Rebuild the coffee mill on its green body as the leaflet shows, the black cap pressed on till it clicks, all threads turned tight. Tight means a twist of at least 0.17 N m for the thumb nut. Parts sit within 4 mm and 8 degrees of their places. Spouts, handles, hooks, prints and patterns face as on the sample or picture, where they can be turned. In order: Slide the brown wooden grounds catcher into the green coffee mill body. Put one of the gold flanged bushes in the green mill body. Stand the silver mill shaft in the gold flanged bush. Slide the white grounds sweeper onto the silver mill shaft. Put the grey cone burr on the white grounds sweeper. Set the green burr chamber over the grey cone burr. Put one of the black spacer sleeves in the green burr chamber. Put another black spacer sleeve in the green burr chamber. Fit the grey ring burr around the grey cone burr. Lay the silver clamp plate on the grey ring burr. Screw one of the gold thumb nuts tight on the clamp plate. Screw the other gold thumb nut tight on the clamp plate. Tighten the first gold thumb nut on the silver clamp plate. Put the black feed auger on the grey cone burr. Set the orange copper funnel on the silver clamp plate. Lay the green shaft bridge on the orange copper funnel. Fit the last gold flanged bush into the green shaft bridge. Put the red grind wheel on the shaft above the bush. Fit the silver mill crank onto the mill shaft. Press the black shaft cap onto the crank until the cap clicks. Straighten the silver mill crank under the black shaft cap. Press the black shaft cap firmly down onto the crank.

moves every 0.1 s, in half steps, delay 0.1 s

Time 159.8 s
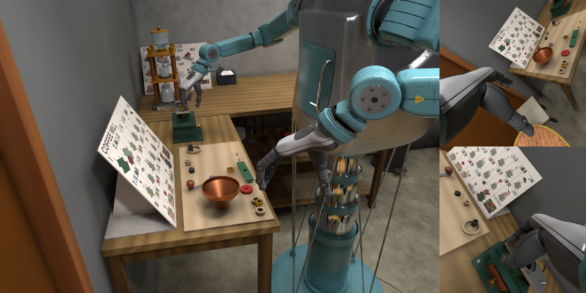C527 R462608555500600500413500450021t515520624i515569625m507543574e547550597 L531587375500600500594500466096t515512623i521394624m504394625e622532345

R469500537i500504501
R494500549
R523500539
R542500517
R544500486i500497499
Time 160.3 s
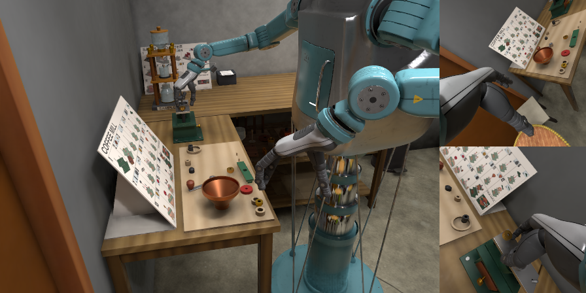C527 R457608562499600500413499450025t515520624i515577626m507543574e545550596 L531587375500600500594500466096t515512623i521394624m504394625e622532345

R532500461i501495499
R506502447i502498500
R478502452
R456502480i500505501
R452500509i499506501
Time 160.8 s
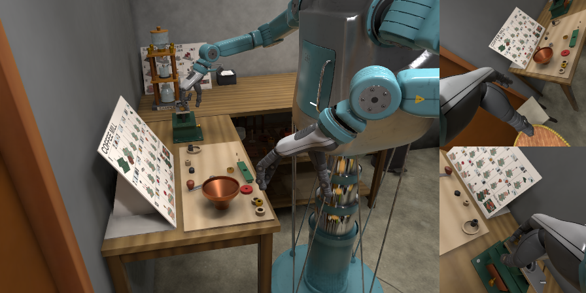C527 R462608555500600500413500450021t515520624i516569625m507543574e547550597 L531587375500600500594500466096t515512623i521394624m504394625e622532345

R470498534
R494498549i499502500
R523500539
R542502517i500498499
R543500484
